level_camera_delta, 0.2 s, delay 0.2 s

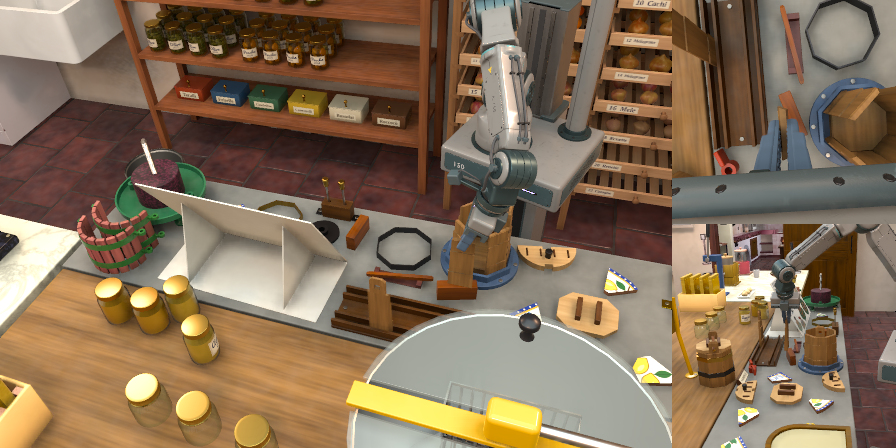R 199 937 933, -33 94 11, 35 2 94, 6. Base. Camera 1127, -5 68 73, 100 8 0

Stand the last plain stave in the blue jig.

R542514546500501499494 B500500500
